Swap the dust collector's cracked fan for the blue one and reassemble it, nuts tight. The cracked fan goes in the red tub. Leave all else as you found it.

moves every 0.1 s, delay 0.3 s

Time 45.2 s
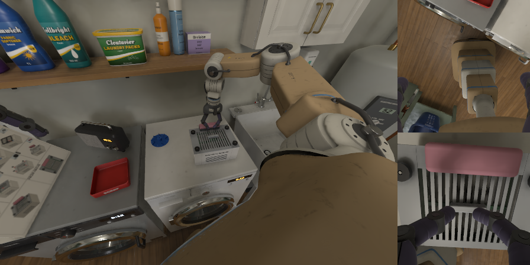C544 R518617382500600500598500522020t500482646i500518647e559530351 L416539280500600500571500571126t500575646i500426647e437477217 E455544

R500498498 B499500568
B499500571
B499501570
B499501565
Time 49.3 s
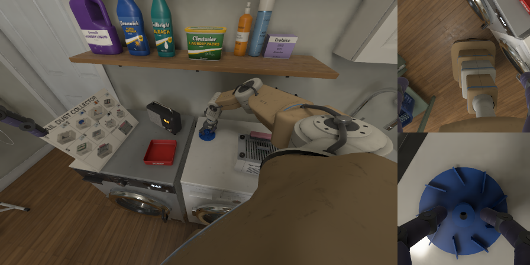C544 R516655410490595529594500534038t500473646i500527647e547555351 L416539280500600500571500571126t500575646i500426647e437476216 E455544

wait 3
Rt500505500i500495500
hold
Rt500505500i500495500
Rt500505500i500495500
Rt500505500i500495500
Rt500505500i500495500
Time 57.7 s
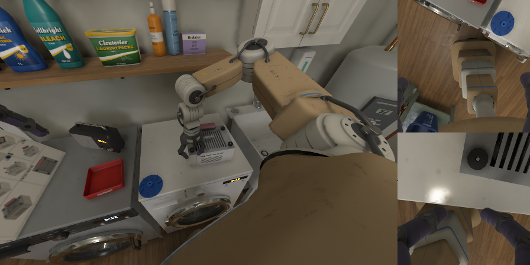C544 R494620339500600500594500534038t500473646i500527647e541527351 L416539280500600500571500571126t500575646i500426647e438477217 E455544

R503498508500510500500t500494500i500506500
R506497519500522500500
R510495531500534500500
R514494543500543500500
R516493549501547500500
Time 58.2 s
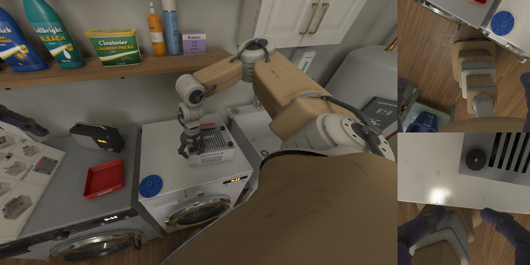C544 R495620341500600500596500529040t500472646i500528647e542528352 L416539280500600500571500571126t500575646i500426647e438477217 E455544

R517493552501550499500e506495499
R516494553501549499500e498494499
R515494555501548500500
R516496552501544500500
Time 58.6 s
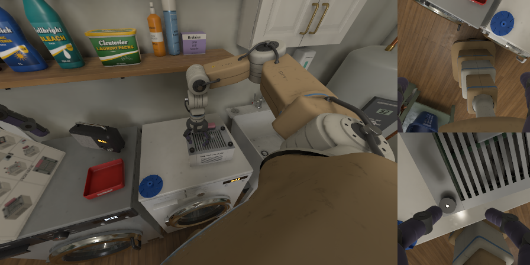C544 R500618358500600499595500470050t500467646i500533647e549529352 L416539280500600500571500571126t500575646i500426647e437477217 E455544

R516499549501541499500
R513500541502532499500
R508501529502521500500
R504500514502511500500
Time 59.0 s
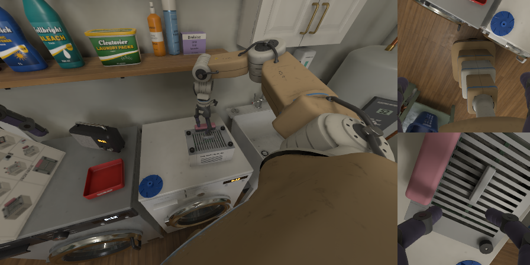C544 R507617382500600499553499415050t500467646i500533647e548528352 L416539280500600500571500571126t500575646i500426647e438476216 E455544

hold
hold
R500499497
hold
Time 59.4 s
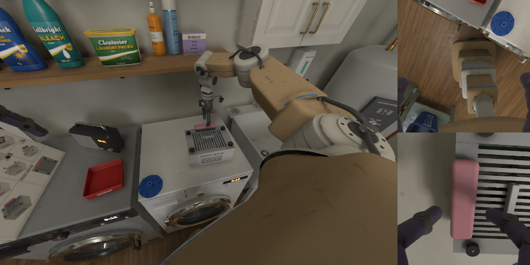C544 R511617395500600500520500402050t500467646i500533647e540532351 L416539280500600500571500571126t500575646i500426647e438476216 E455544

hold
hold
hold
R501498497
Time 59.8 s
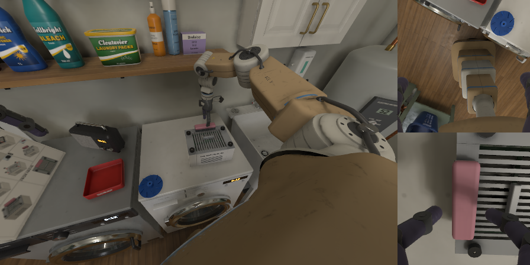C544 R511618396500600500519501402050t500467646i500533647e540532352 L416539280500600500571500571126t500575646i500426647e438476216 E455544

R502499496
hold
hold
hold
R498504497499500500500
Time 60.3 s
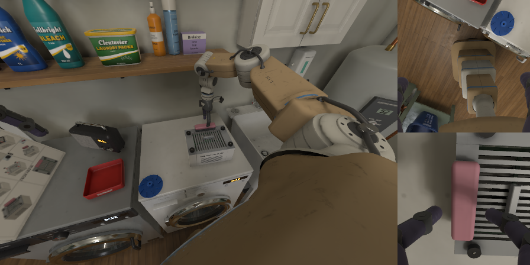C544 R512618395500600501520501402050t500467646i500533647e541532352 L416539280500600500571500571126t500575646i500426647e438476216 E455544

R497510497
R498512497
R500512497
R500511497
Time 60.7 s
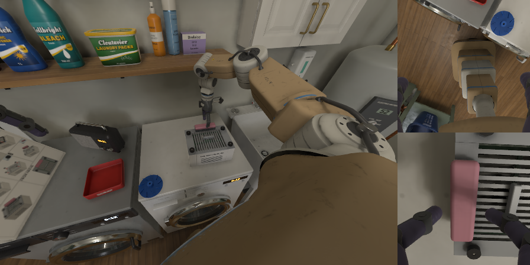C544 R511620395500600500520500402050t500467646i500533647e540533352 L416539280500600500571500571126t500575646i500426647e437476216 E455544

R501511497
R500506497
hold
hold
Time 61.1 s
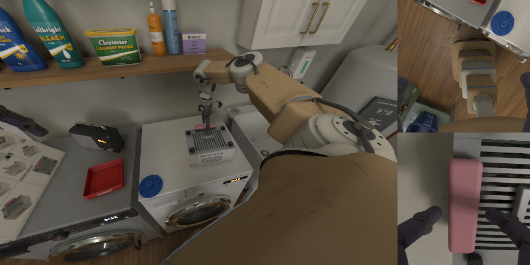C544 R510626395500600499520499402050t500467646i500533647e538536352 L416539280500600500571500571126t500575646i500426647e438476216 E455544

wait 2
Rt500505500i500495500
hold
Ri500495500
Rt500505500i500495500
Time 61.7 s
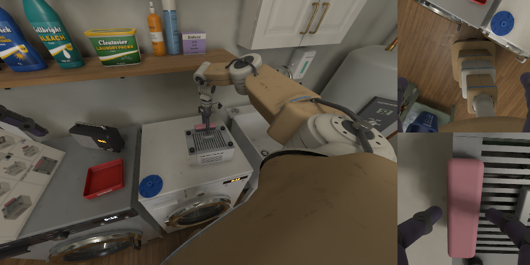C544 R510627395500600500520500402050t500467646i500533647e538538352 L416539280500600500571500571126t500575646i500426647e438476216 E455544

Rt500505500i500495500
Ri500495500
Rt500505500i500495500
Rt500503499i500495499
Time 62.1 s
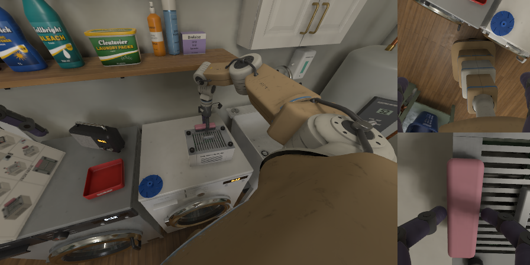C544 R510627395500600500520500402037t500473646i500527647e538538352 L416539280500600500571500571126t500575646i500426647e438476216 E455544

Rt500511496i500483494
Rt500519492i500472488
Rt500521492i500468486
Rt500521492
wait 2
R501492498
R501486498
R500482497
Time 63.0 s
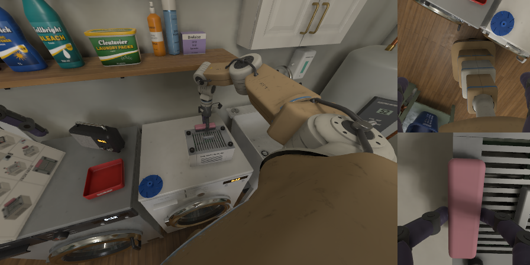C544 R510627395500600500520500402030t500477645i500523646e538538352 L416539280500600500571500571126t500575646i500426647e438476216 E455544

R501480494
R502480481499499499500
R503479467
R505483456500499500500e536483499
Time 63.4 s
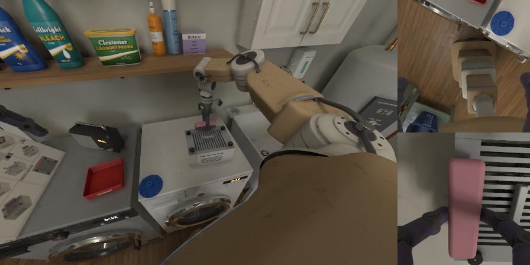C544 R510622395500600500520500402030t500477645i500523646e539535352 L416539280500600500571500571126t500575646i500426647e438476216 E455544

R505488449e535485497
R505494444499498500500e528489496
R505498445e519496497
R505503446e514500498
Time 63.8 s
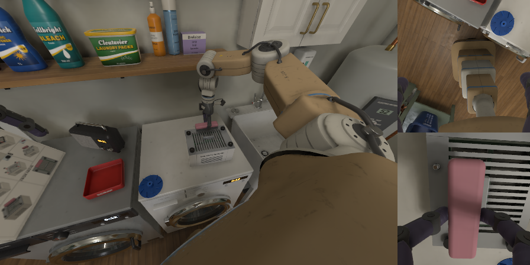C544 R512615381500600500521500402030t500477645i500523646e551529352 L416539280500600500571500571126t500575646i500426647e438476216 E455544

R505507446499499500500
R505513448499498500500
R504519450
R504528458498499500500
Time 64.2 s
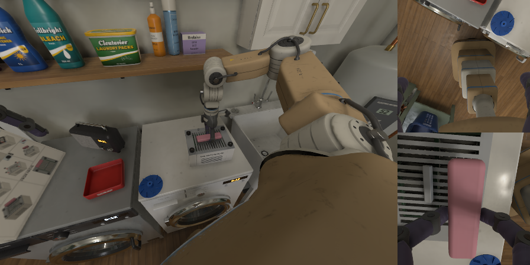C544 R514615359500600501523501403030t500477645i500523646e562526350 L416539280500600500571500571126t500575646i500426647e437477217 E455544

R503535468
R502537482
R501536494
R501536498
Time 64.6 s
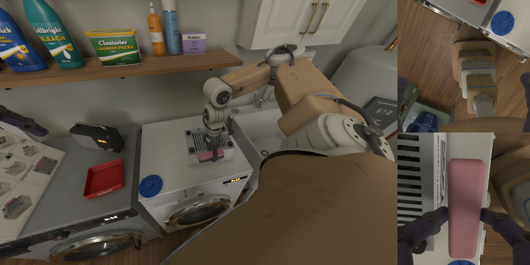C544 R515626340500600500525500403030t500477645i500523646e561530351 L416539280500600500571500571126t500575646i500426647e437477217 E455544

R501534498
R500531498
R500525499
R500519499
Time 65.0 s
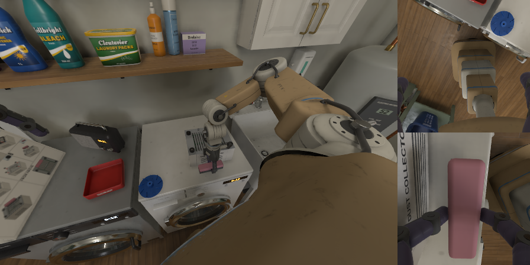C544 R516642337500600499525499403030t500477645i500523646e557540352 L416539280500600500571500571126t500575646i500426647e437477217 E455544

R500512499
R500505499
hold
hold
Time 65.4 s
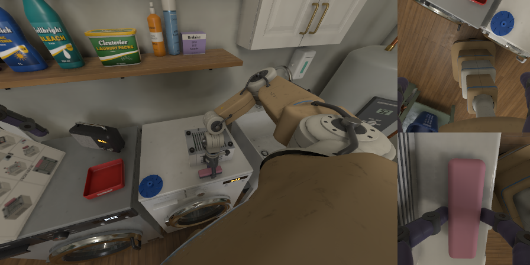C544 R516653337500600499525499403030t500477645i500523646e554547352 L416539280500600500571500571126t500575646i500426647e437477217 E455544

hold
hold
R500498500
R499498500
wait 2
Rt500515495i500476491
Rt500505499i500491498
Rt500499500i500501500
Rt500497500i500503500
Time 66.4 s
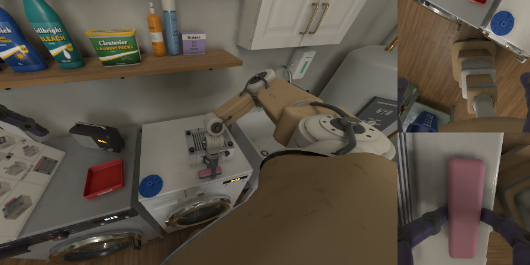C544 R516654338500600499525499403030t500477645i500523646e554548352 L416539280500600500571500571126t500575646i500426647e437477217 E455544

Rt500495500i500505500
Rt500490500i500508500
Rt500488500
Rt500488500i500504500
Rt500489500
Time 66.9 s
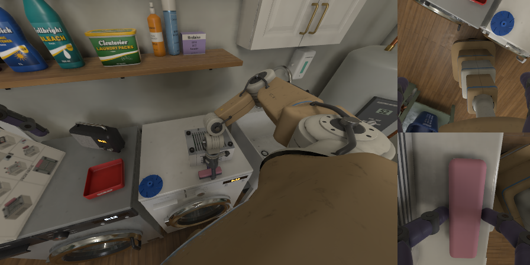C544 R516654338500600499525499403036t500475646i500528647e554549352 L416539280500600500571500571126t500575646i500426647e437477217 E455544

Rt500490500
Rt500490499
Rt500491499
R499495504
R499487504
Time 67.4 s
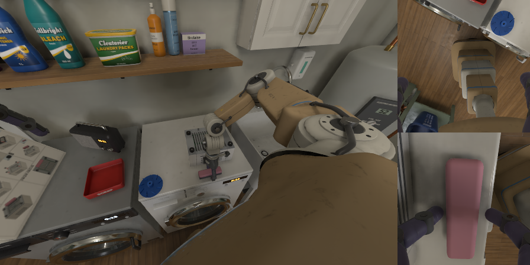C544 R516655337500600499525499403049t500468646i500533647e554549353 L416539280500600500571500571126t500575646i500426647e437477218 E455544

R499477503
R499470503t500495500
R498468503
R498467503
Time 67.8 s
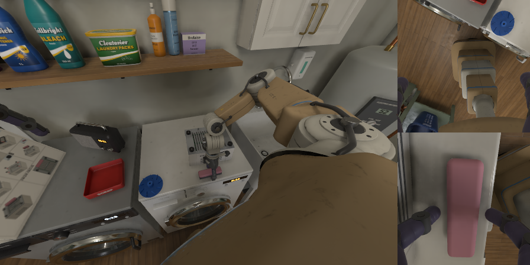C544 R516653337500600499526499403052t500465646i500533647e554548353 L416539280500600500571500571126t500575646i500426647e437477218 E455544

R499467503500500499500t500496500
R501468499t500503500e504480499
R500468497499502499500t500506500
R496467499500515499500
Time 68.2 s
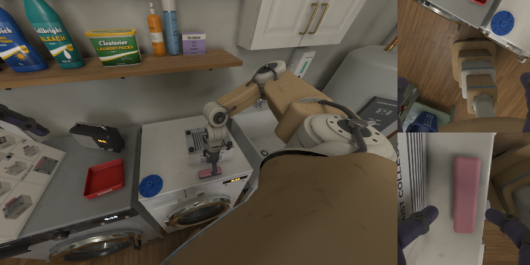C544 R515641338499600500525500403055t500461646i500533647e558541353 L416539280500600500571500571126t500575646i500426647e437477218 E455544

R493465502500529499500
R490471506500541500500
R487478508500548500500e491482499
R486485508499551499500e488483500
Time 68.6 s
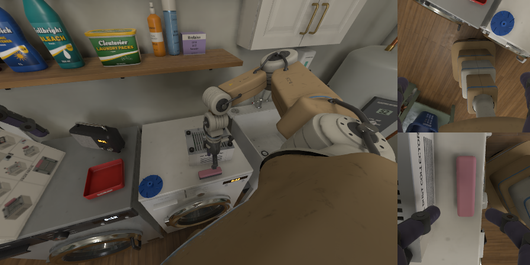C544 R515627338500600500516500401051t500465646i500533647e560533352 L416539280500600500571500571126t500575646i500426647e437477217 E455544

R486489509500552499500e486490500
R486493509500552500500
R486495509500552500500
R486498508500551500500e487500501
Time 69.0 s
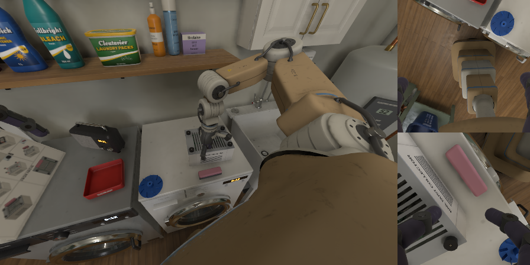C544 R510618342500600500451500413050t500466646i500533647e557527351 L416540280500600500571500571126t500575646i500426647e437477217 E455544

R485499509501552500500e484496500
R484501509501552500500e484497500
R484502510501551500500e483502500
R485504510501551500500e486506501
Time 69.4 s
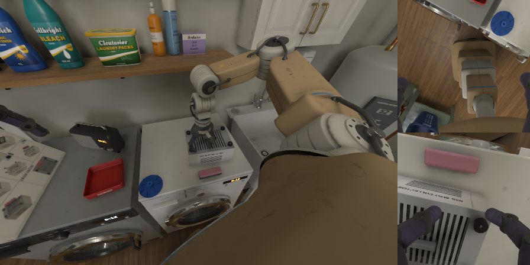C544 R504616346500600499404500471050t500466646i500533647e552526352 L416539280500600500571500571126t500575646i500426647e437477217 E455544

R485505509500549501500e484508500
R487505508500540501500
R490504506501528500500
R494501503501515500500
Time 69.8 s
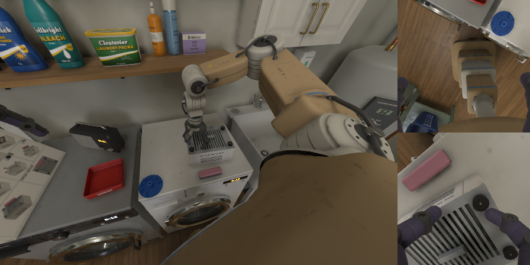C544 R497618351501600500412501547050t500466646i500533647e545526352 L416539280500600500571500571126t500575646i500426647e438477217 E455544

R498499499
hold
hold
hold
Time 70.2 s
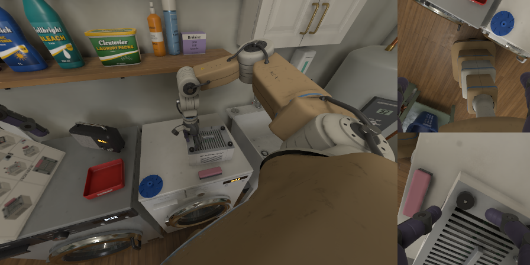C544 R493620355501600500441501580050t500466646i500533647e541528351 L416539280500600500571500571126t500575646i500426647e438477217 E455544

hold
R499509499500502501500t500505500i500495500
R499519500500503501500
R500520500501502500500t500505500i500495500
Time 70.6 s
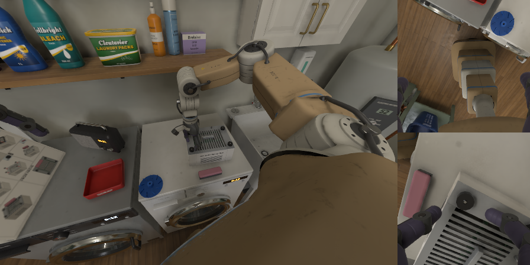C544 R493620355500600500441500580050t500466646i500533647e541529352 L416539280500600500571500571126t500575646i500426647e438477217 E455544

R499516499501501500500t500502500
R500508498t500509498i500487497
Rt500505499i500493498
Rt500513497i500482495
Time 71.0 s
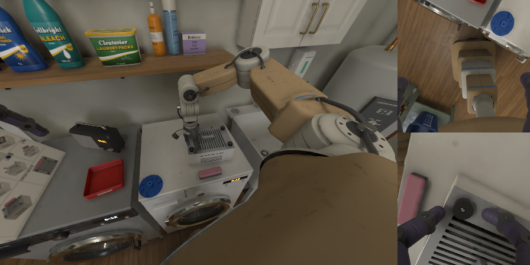C544 R492627355500600500443500582041t500471646i500528647e540532352 L416539280500600500571500571126t500575646i500426647e438477217 E455544

Rt500496501i500506502
R500499499t500502501i500504502
R500499498t500502500i500496500
Rt500516495i500477491
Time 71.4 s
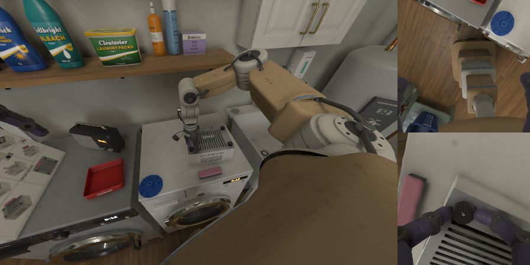C544 R492629355500600501443499582022t500480644i500518644e540534352 L416539280500600500571500571126t500575646i500426647e438477217 E455544

Rt500525489i500462481
R500498498499500500500t500526487i500463478
Rt500527487i500463479
R500498498500496500500
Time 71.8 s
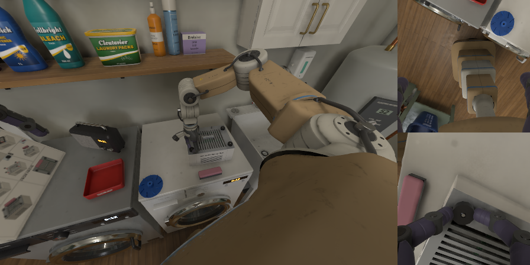C544 R492629355500600500443499582020t500481645i500517645e540534352 L416539280500600500571500571126t500575646i500426647e438477217 E455544

R500498498501475500500
R500498498501453500500e496491499
R500498499500443500500
R500498499500440500500
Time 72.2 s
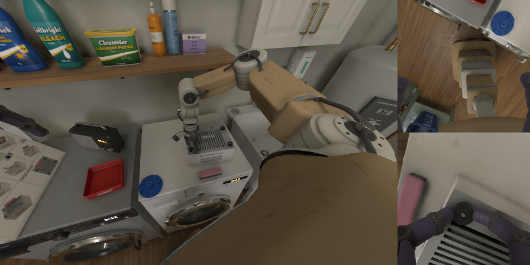C544 R492629355500600500437500578018t500482645i500517645e540534352 L416539280500600500571500571126t500575646i500426647e438476216 E455544

R500498499500439500500
R500498499501440500500
R500498499501440500500
R500498499501440500500e498500500
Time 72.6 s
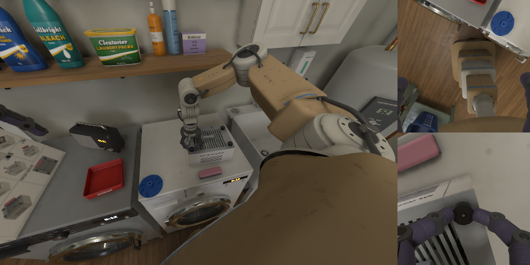C544 R492629355500600500400500505018t500482645i500517645e538531352 L416539280500600500571500571126t500575646i500426647e438477217 E455544

R499498499500441500500
R499498499500441500500e498502500
R499498499501439500500
R499498498501439500500e499501500
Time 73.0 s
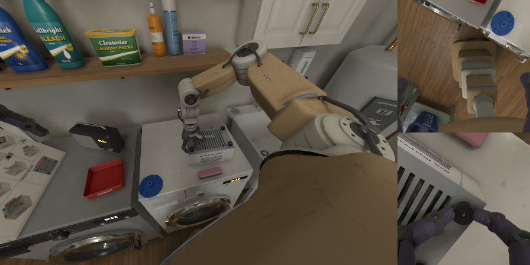C544 R492629355500600500433500426018t500482645i500517645e538530351 L416540280500600500571500571126t500575646i500426647e438477217 E455544

R499498498500439500500
R499498498500440500500
R499498498501440501500e499502500
R499498498501440501500i500462478
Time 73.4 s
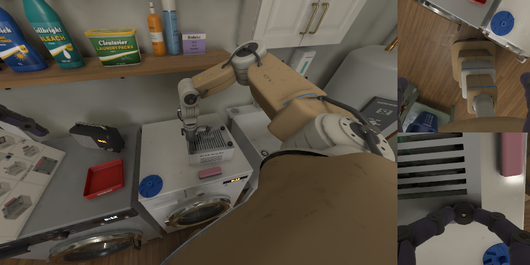C544 R492629355500600500517500401018t500482644i500517645e537529351 L416539280500600500571500571126t500575646i500426647e437477217 E455544

R500498498500440500500e498504500
R500498498500439500500
R499498498500439500500e501502501
R500498498501441501500
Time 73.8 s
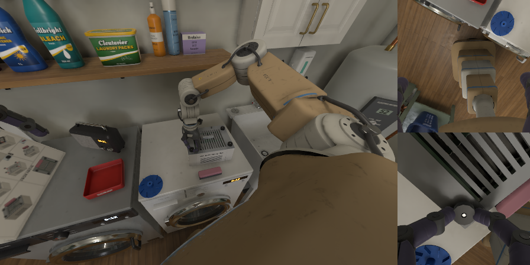C544 R492629355500600500587500451018t500483644i500517645e537529351 L416539280500600500571500571126t500575646i500426647e437477217 E455544

R500498498501440501500e500500500
R500498498500440500500
R500498498500441500500
R500498498500444500500
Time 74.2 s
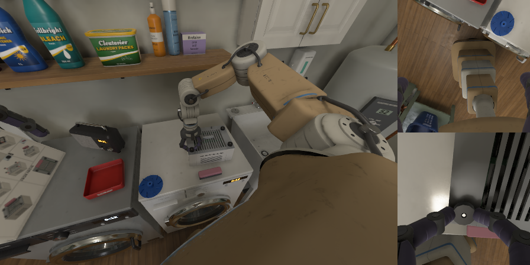C544 R492629355500600500592500539018t500483644i500517645e538530351 L416540280500600500571500571126t500575646i500426647e437477217 E455544

R500499498500465500500
R500498499500486500500
hold
hold
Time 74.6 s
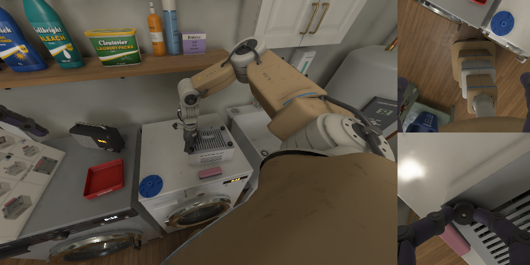C544 R492629355500600500535500594018t500483644i500517645e537528351 L416539280500600500571500571126t500575646i500426647e438477217 E455544

Rt500520491i500470485
R500499498500501501500t500507498i500489497
R500499498500502501500t500499500i500501500
R500499498500506500500t500497500i500503500
R500499498500524499500t500496500i500503500
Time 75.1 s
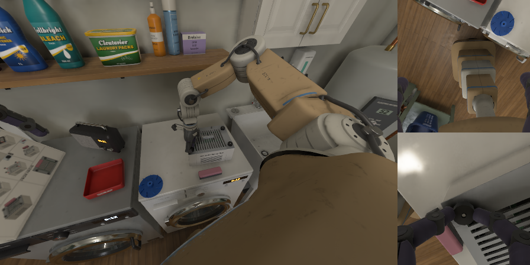C544 R492629355500600500530500595018t500482645i500517645e536527351 L416539280500600500571500571126t500575646i500426647e438477217 E455544

R500499499500545500500
R500498498500555500500i500501500
R501498498500558500500
R501498498500559500500
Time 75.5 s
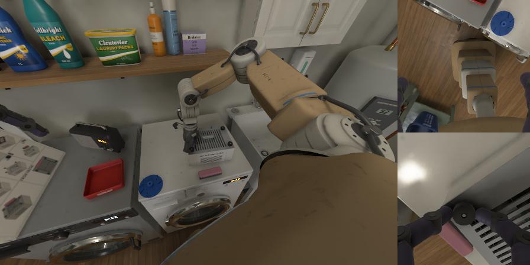C544 R492629355500600500553500585026t500479645i500521646e537528351 L416539280500600500571500571126t500575646i500426647e438477217 E455544

R500498498500559500500i500501500
R500499498500559500500t500498500i500502500
R500499498500559500500
R500499499499560500500t500498501i500502501
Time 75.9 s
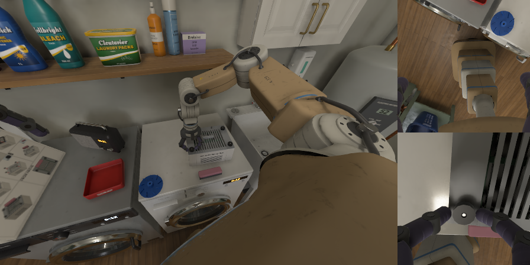C544 R492629355499600500599501514027t500477645i500522646e539532352 L416539280500600500571500571126t500575646i500426647e438477217 E455544

R500499499499559500500
R500498498500560500500t500499501e497501500 Le499502503
R500498498500559499500i500501500e495497499
R500498498500560499500
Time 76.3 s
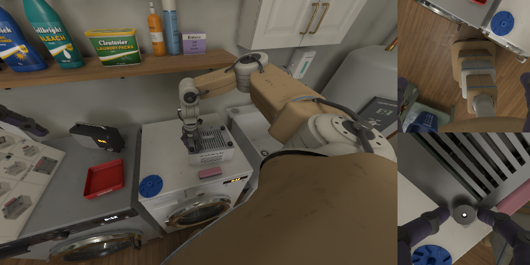C544 R492629355499600500573500432032t500475646i500524646e541536352 L416539280500600500571500571126t500575646i500426647e438477217 E455544

R500498498500559500500e498500500
R500498498500559500500
R500498498500559500500e498500499
R501499498500558500500e498499499
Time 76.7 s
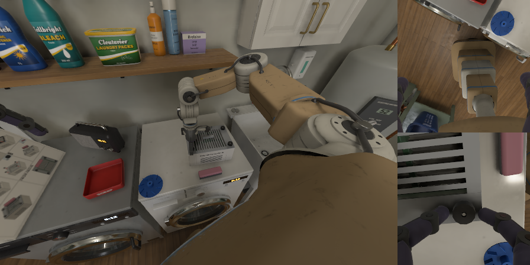C544 R492629355500600500494500400033t500475646i500525646e540537352 L416539280500600500571500571126t500575646i500426647e438477217 E455544

R500498499500559500500
R500498499499560500500e499502500
R500499498500559500500e498498500 Le501503503
R500498498500559500500
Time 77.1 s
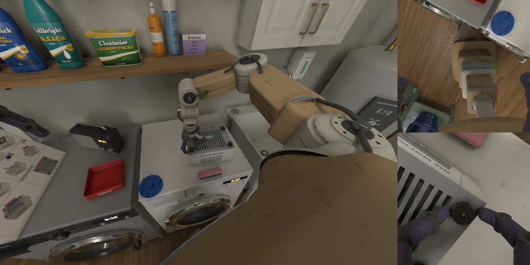C544 R492629355500600500419500442034t500475646i500525646e540537352 L416540280500600500571500571126t500575646i500426647e437477217 E455544

R500498498500558500500e498499499
R501499499500560500500
R500498498500556500500e499502500
R500498498500535500500
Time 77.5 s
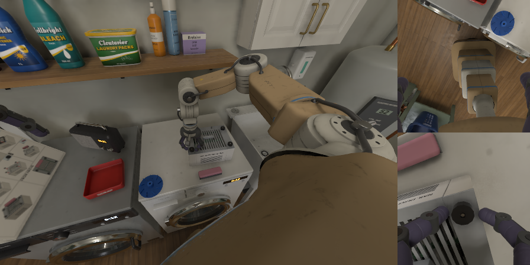C544 R492629355500600500403500525034t500475646i500525646e540537352 L416539280500600500571500571126t500575646i500426647e438476216 E455544

R500498498500512500500
hold
hold
hold
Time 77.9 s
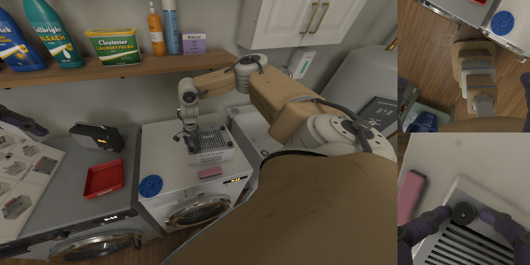C544 R492629355500600500438500578034t500475646i500525646e540537352 L416539280500600500571500571126t500575646i500426647e438476216 E455544

hold
hold
R501499498
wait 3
R500498499t500505500i500495500
R499497499
Rt500505500
R500498498t500505500i500495500
Rt500501500i500496500
